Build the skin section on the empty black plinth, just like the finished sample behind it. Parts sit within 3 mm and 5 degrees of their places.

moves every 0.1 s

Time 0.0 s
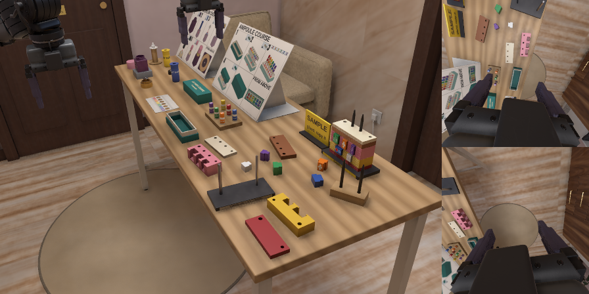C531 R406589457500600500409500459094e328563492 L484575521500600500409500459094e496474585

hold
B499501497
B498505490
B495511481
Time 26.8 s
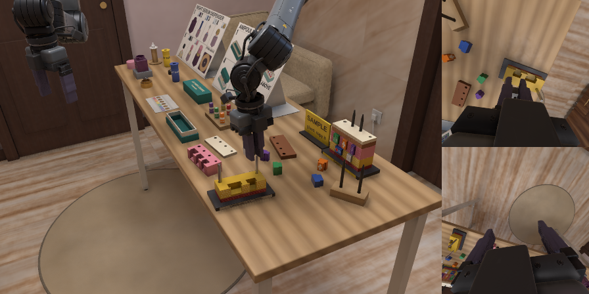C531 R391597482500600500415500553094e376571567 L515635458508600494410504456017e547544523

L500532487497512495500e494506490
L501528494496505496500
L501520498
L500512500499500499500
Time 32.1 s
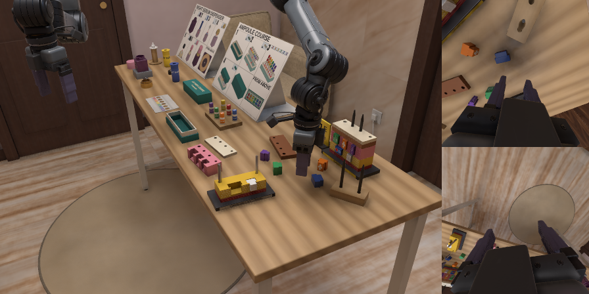C531 R391597482500600500415500553094e377571567 L551651467499600500472499404040e544547533

L540514516500472499500
L530512511500480499500
L519510507500488500500
L510507503500494500500
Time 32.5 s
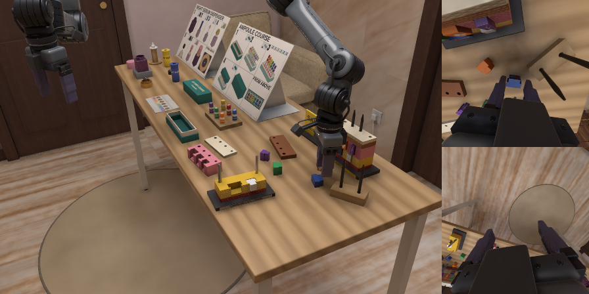C531 R391597482500600500415500553094e376571567 L565656473499600500505500400040e542549533

L504504501
hold
L500500500
hold
hold
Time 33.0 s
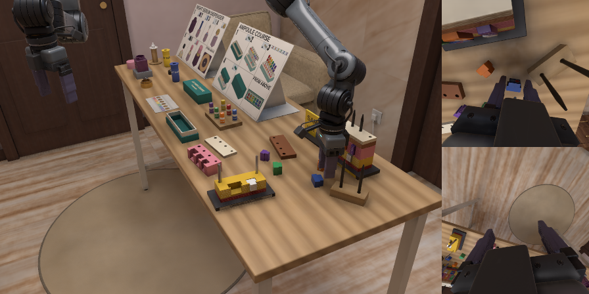C531 R391597482500600500415500553094e376571567 L566657473500600500507500400040e542549532

hold
L500504500500500500497
L500508500
L500513499
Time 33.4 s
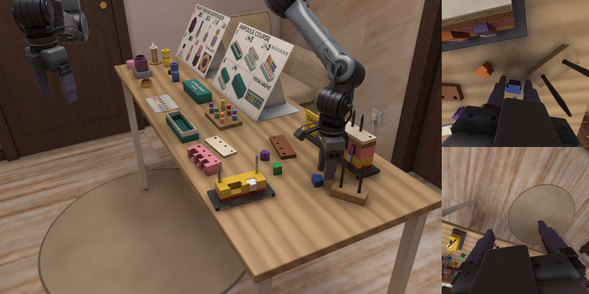C531 R391597482500600500415500553094e376571567 L566660473500600500507500400040e542550531

L501517499
L500515499
L500510500500500499480
hold
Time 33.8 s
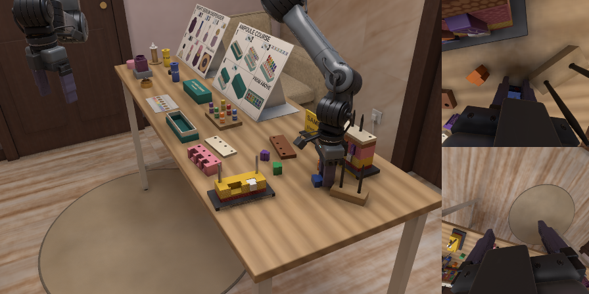C531 R391597482500600500415500553094e376571567 L566665472500600500507500400028e540552528

L500503501
hold
L500502501
L500498501
L500491501
L499480501500501500500e509491512
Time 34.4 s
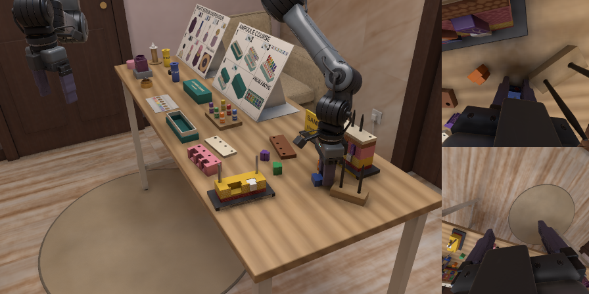C531 R391597482500600500415500553094e376571567 L566664473500600500507500400028e540551529

L498471499500502500500
L493463497500507501500
L485459495500512501500
L475458492500519500500
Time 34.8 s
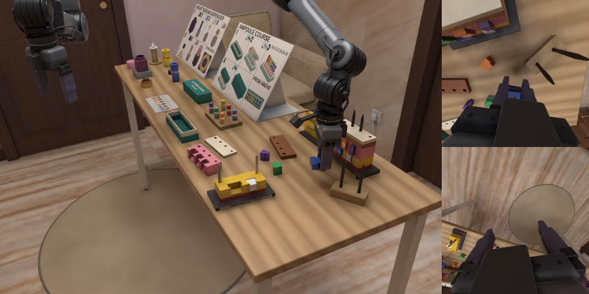C531 R391597482500600500415500553094e376571567 L563647471500600500496500400028e545546536

L465461488500525500500
L457468484501528500500
L451476482501530501500
L447485480498530501500
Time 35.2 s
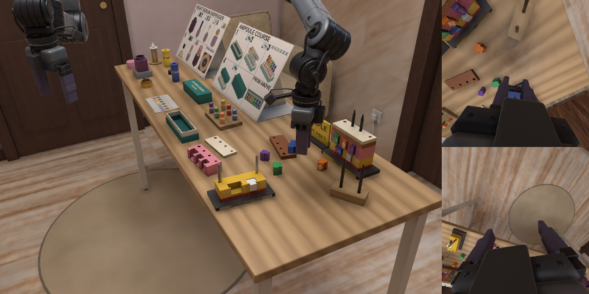C531 R391597482500600500415500553094e376571567 L544633465501600500456500410028e549541535

L445493480496530500500
L444503480495530499500e498504482
L447512479495530499500
L452522481495528499500
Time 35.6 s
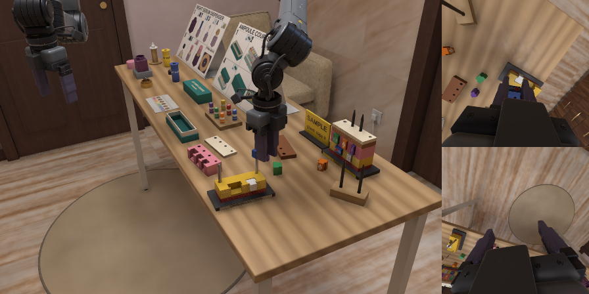C531 R391597482500600500415500553094e376571567 L520634456500600493420496440028e547544527

L458528484495524499500
L468529488494518499500
L479526491494512499500
L489518496496506499500
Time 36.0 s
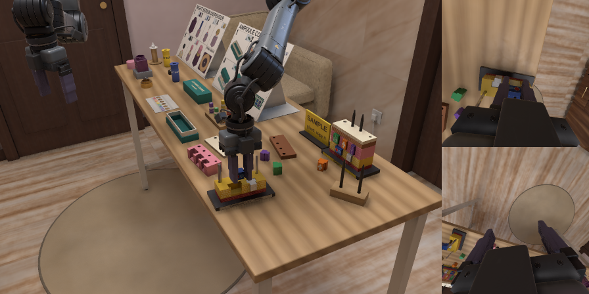C531 R391597482500600500415500553094e376571567 L505646450499599485406494466028e542549522

L496510498499503500500
L499505500
hold
hold
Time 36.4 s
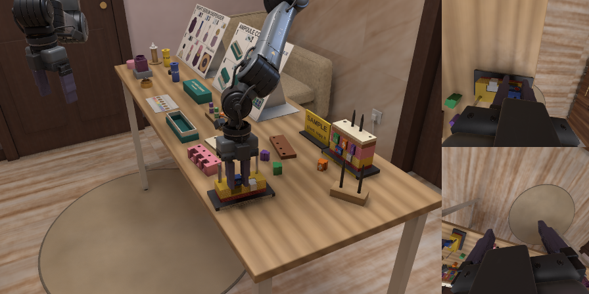C531 R391597482500600500415500553094e376571567 L504649450499599484405494469028e541550522

hold
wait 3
L501501500
hold
L500502500
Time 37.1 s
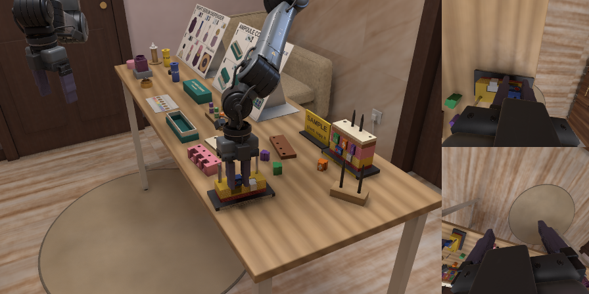C531 R391597482500600500415500553094e376571567 L504649450499599484405494469028e541550522

L500503500
L501503501
L501502502
L501502502501500500500
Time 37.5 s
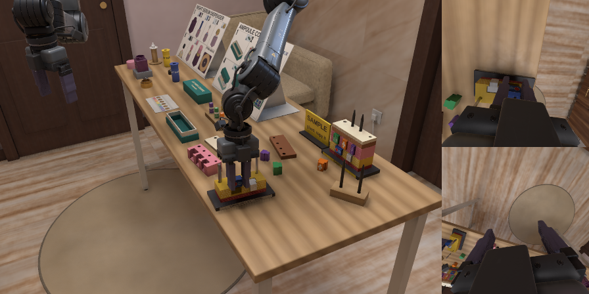C531 R391597482500600500415500553094e376571567 L504650451499599484405494469028e541550522

L500504501503500500500
L500505499504500499500
L500505499505500499500
L500505499506500500500
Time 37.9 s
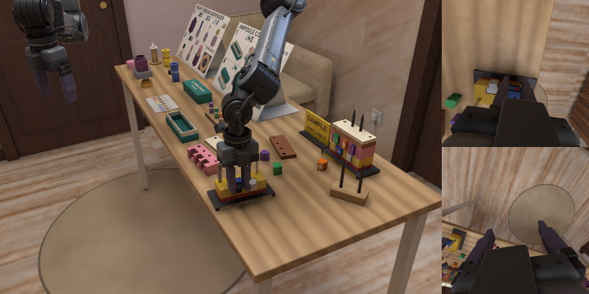C531 R391597482500600500415500553094e376571567 L504653450500600491405497468028e539552519

L500505499506500500500
L500505499505500499500
L500505500505500499500
L500505500504500500500
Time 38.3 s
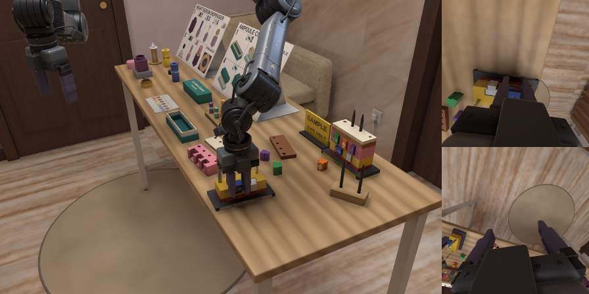C531 R391597482500600500415500553094e376571567 L504655450500600499405500468028e535554513

L500505500
L500505500501500500500
L500504500
L500502500
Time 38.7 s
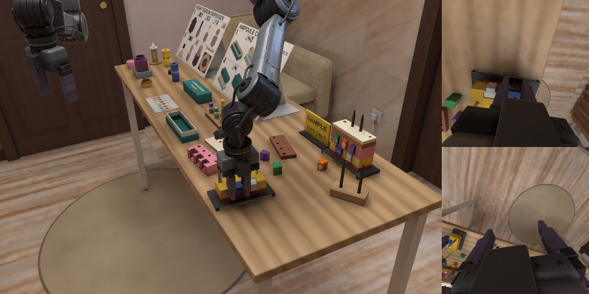C531 R391597482500600500415500553094e376571567 L504657450500600500405500468028e534555512

L500501500
hold
hold
L500501500500500500510
L500501500500500500508
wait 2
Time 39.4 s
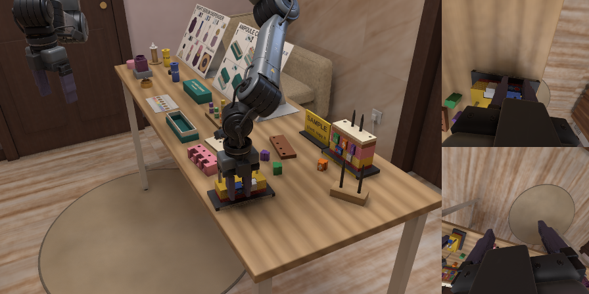C531 R391597482500600500415500553094e376571567 L504657450500600501405500468037e534555512

hold
hold
L500497500
L500492500
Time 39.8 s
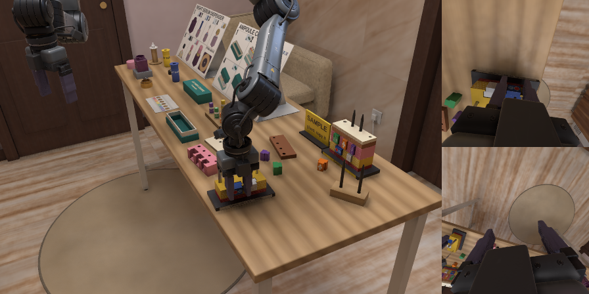C531 R391597482500600500415500553094e376571567 L504656450500600501405500468036e534555512

L500484500
L500475500
L500468501500501500500
L500464502500503500500e515486498
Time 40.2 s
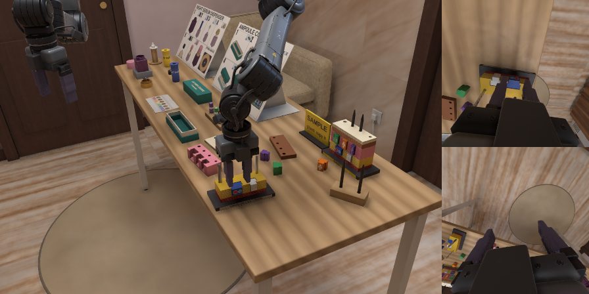C531 R391597482500600500415500553094e376571567 L504644451500600500405500469036e537552513

L498466505500509500504e521476492
L494473511500518500500e524469487
L491483518501528500510e521470489
L489492524501537500500e515477495
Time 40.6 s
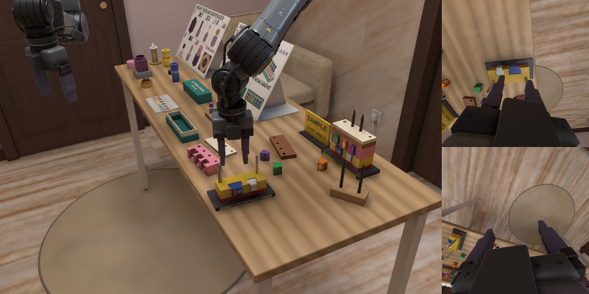C531 R391597482500600500415500553094e376571567 L501634456501600500400501503046e547541509

L487498527500543500506
L486502529500546500500
L486505528501547500506
L486507527501546500500
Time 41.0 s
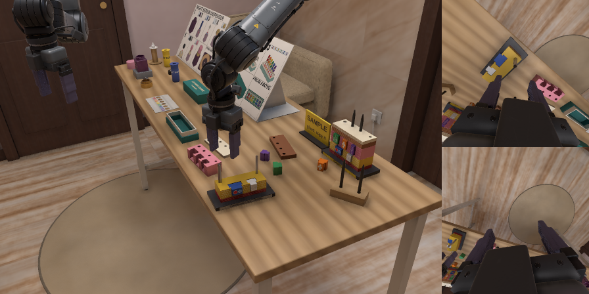C531 R391597482500600500415500553094e376571567 L495635469501600500426501568058e550534508

L487509527500546500505
L487511527500547501500
L487512527500547501504
L487512526500547500500
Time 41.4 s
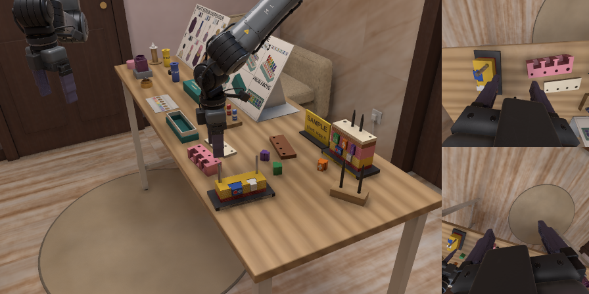C531 R391597482500600500415500553094e376571567 L490640481500600500490500599067e551532506

L487512527500546500500
L487512527500546500500
L487512527500546500500
L486513527500544500500
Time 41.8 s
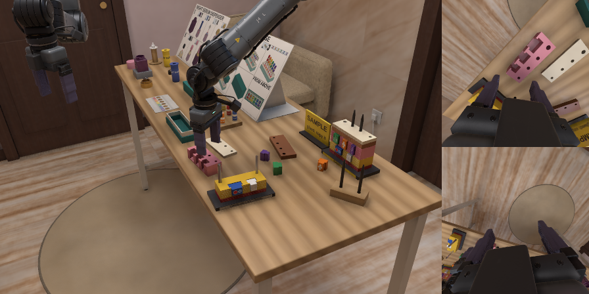C531 R391597482500600500415500553094e376571567 L484646493500600500558500582067e549534505

L488514526500538500500
L490514522500529500500
L493511515500520500500
L495508509500511501500
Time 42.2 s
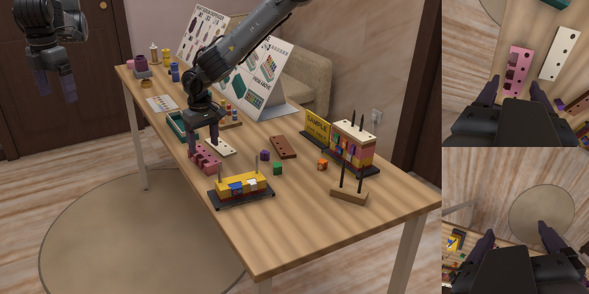C531 R391597483500600500415500553094e376571567 L480651502500600500585500553067e547538505

L498505504
L500502501500501500500
L500500500
hold
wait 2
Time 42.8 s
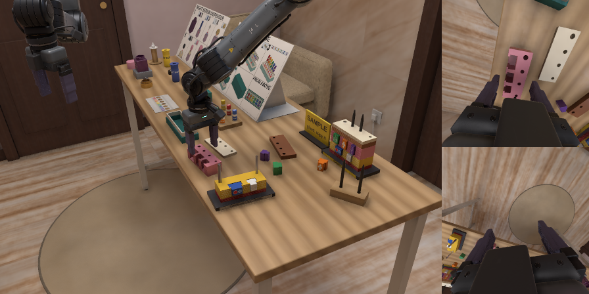C531 R391597482500600500415500553094e376571567 L479652503500600500586500551067e546539506

L500503500
L500507500
L500512500
L500517500
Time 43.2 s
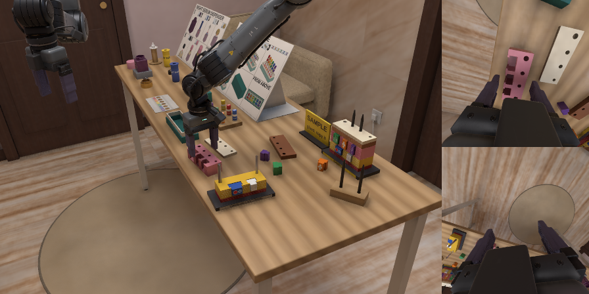C531 R391597482500600500415500553094e376571567 L480655503500600500586500551067e545541506

L500518499
L500517499
L500514500
L500510501500500500471
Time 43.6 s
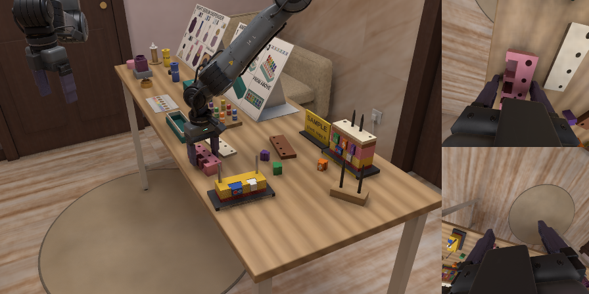C531 R391597482500600500415500553094e376571567 L480663503500600500586500551067e543545508

hold
hold
hold
L500500500
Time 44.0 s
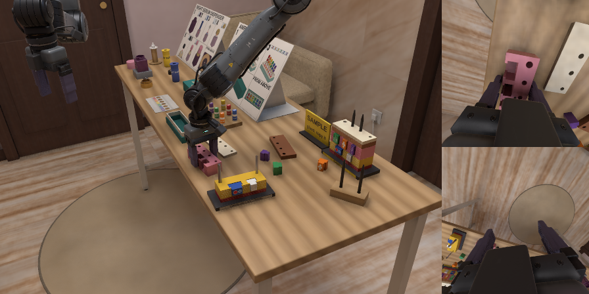C531 R391597482500600500415500553094e376571567 L480664503500600500586500551053e542546509

hold
hold
hold
L500501500
L500497499500499500500
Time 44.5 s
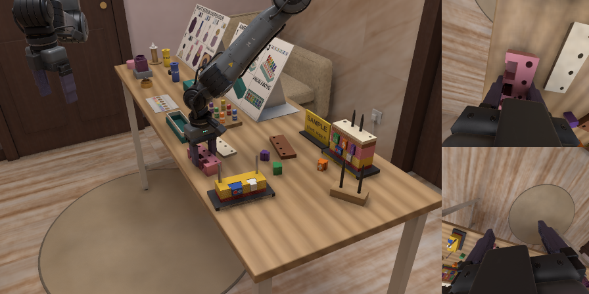C531 R391597482500600500415500553094e376571567 L480663503500600500586500551050e542545508

L501491498500497500500
L504482493500492500500
L509474487500486500500
L514466480500478500500
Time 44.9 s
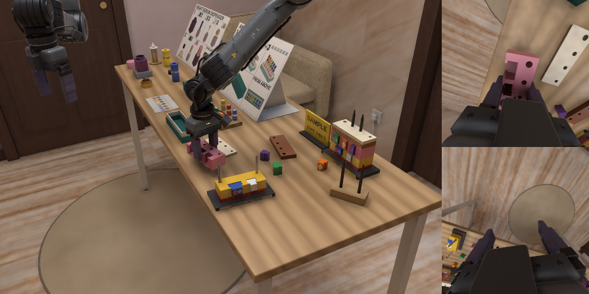C531 R391597483500600500415500553094e376571567 L482654498500600500576500565050e546541507

L518462474500470500500
L521461468500465500500e515470489
L523463464500462500500
L525468462501461500500
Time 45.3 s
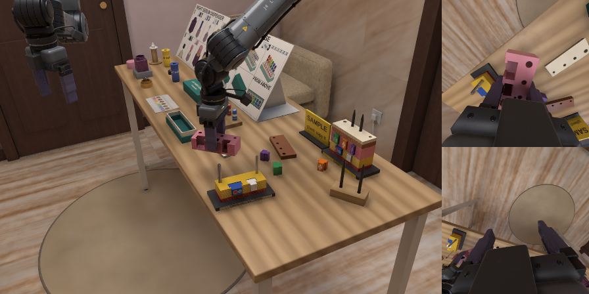C531 R391597483500600500415500553094e376572567 L492637484500600500530501595050e553526502

L526474461501461500500
L526484461500464499500
L525494463500469499500
L520502470500476500500
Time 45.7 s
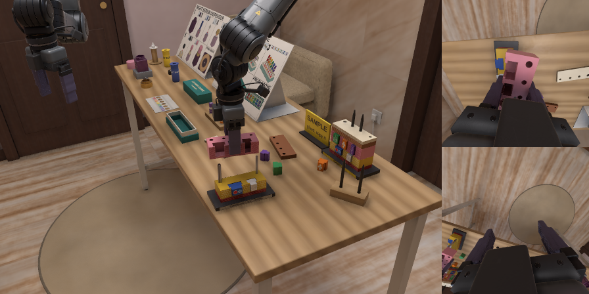C531 R391597482500600500415500553094e376572567 L502632469500600500483500599050e555516496

L515507477500484500500
L508507487499491500500
L503505494
L502503498
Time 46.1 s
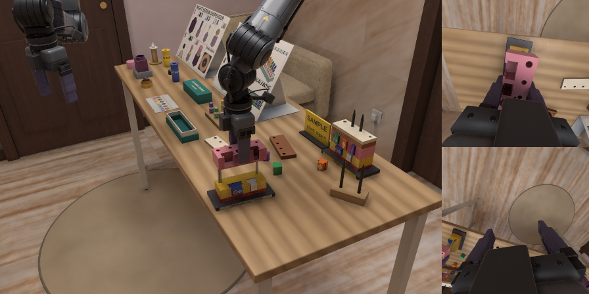C531 R391597483500600500415500553094e376571567 L506635462500600500468500595050e554519497

L501500499500500500500
hold
L500500500
hold
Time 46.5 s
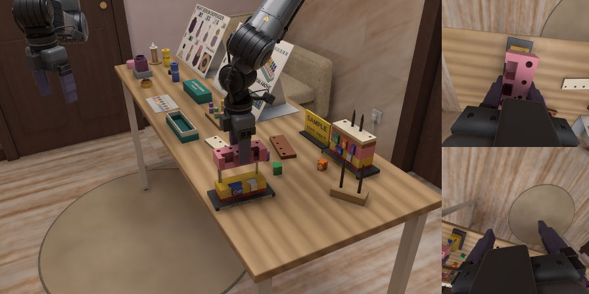C531 R391597482500600500415500553094e376571567 L506635462500600500468500595050e554519497

hold
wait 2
L499500500
L499502500
L500503500
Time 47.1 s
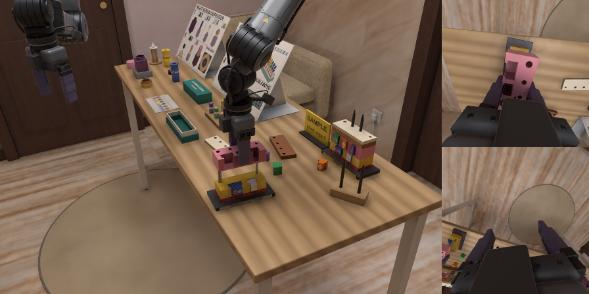C531 R391597482500600500415500553094e376571567 L506636462500600500468500595050e554520497

L500503500
L500504500
L500507500
L500510500
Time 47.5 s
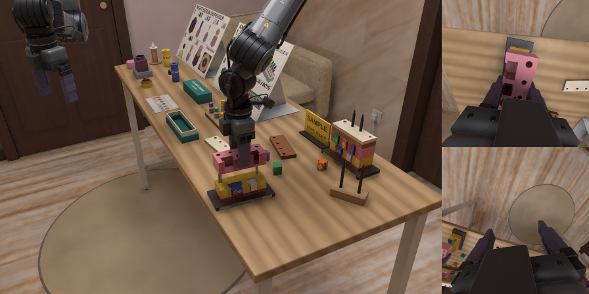C531 R391597482500600500415500553094e376571567 L506638462500600500468500595050e553522498

L500515500
L500518500
L500517500
L500513500
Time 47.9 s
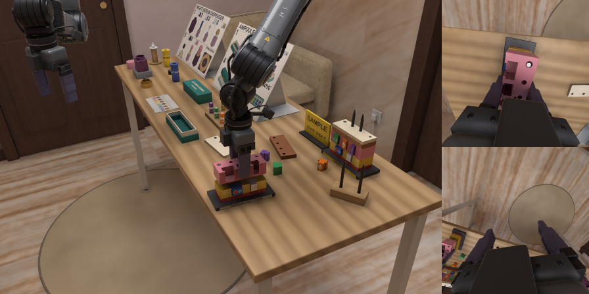C531 R391597482500600500415500553094e376571567 L506646462500600500468500595050e551529500

L500511500
L500510500
L500507500
L500505500500500500513
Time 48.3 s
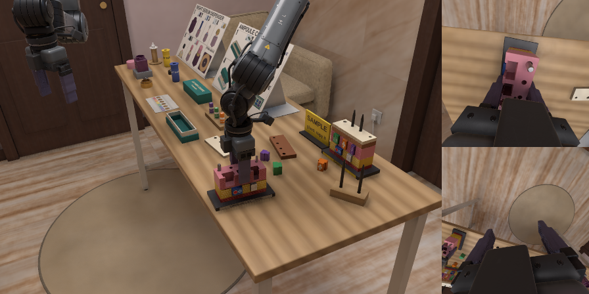C531 R391597482500600500415500553094e376571567 L506650462500600500468500595050e549532501

hold
hold
hold
hold
hold
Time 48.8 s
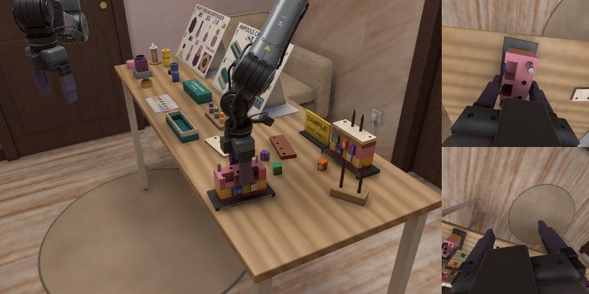C531 R391597482500600500415500553094e376572567 L506650462500600500468500595063e549533501

L500499500
L500495500
L500489500
L502482501
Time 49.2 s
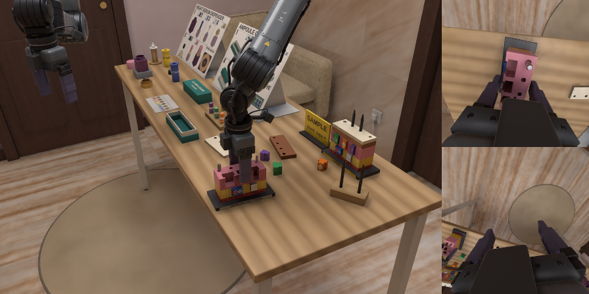C531 R391597482500600500415500553094e376571567 L506647462500600500468500595063e550531501

L506476502501499500494
L515474506501496499500
L524476510500492499485
L534486515501489499500e514470510
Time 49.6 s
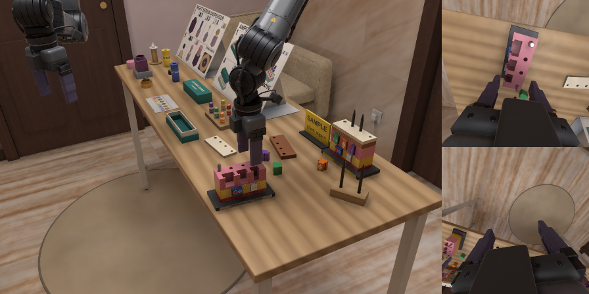C531 R391597482500600500415500553094e376571567 L514636465501600500460500592058e555516498

L542497518501488499475e514494536
L549507522501486498500e511515557
L553514523501484497494e503527564
L554518522501484498500e494532561
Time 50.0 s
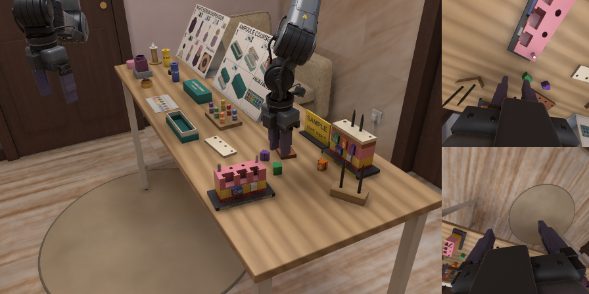C531 R391597482500600500415500553094e377571567 L536640474504600503440500580032e560520520

L552520522502484498500e490529548
L549521523502485498500e492518528
L545521520501487498500
L538520515501490498500
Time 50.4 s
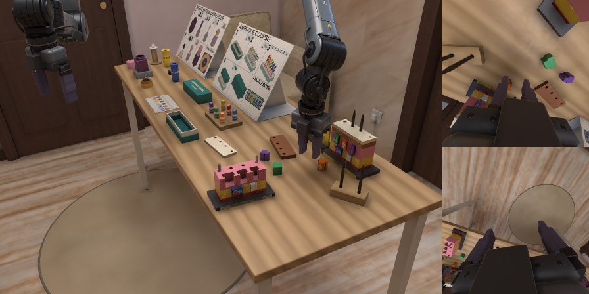C531 R391597482500600500415500553094e376571567 L558649484505600506424500565032e557529534

L527518511501493499500
L515513506500496499500
L507508503500498499500
L503504501
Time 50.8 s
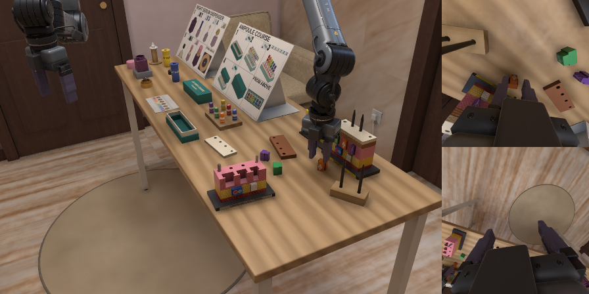C531 R391597482500600500415500553094e376571567 L564654486505600507420500561032e555532533

hold
hold
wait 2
L500505499
L500511499
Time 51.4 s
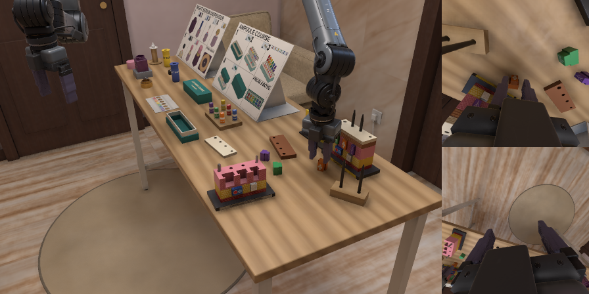C531 R391597482500600500415500553094e376571567 L564655486506600507421500561032e555532533

L499517499
L499521499
L500518499
L500513500500500500477
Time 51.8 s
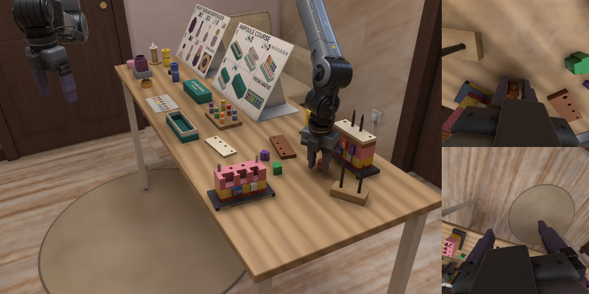C531 R391597482500600500415500553094e376571567 L564663486505600507421500561032e551538530

L500507500
L500502500
hold
hold
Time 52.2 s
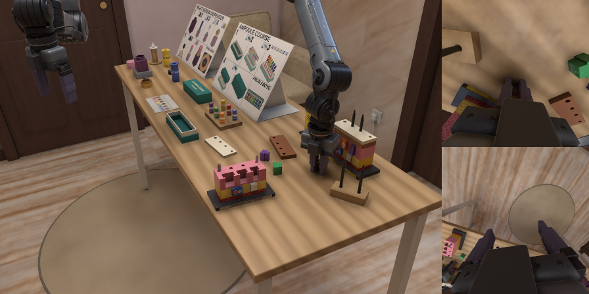C531 R391597482500600500415500553094e376571567 L564665486505600507420500561017e550539529

hold
L500499500
L500495500
L498490499500499500500
L493481495500495500500
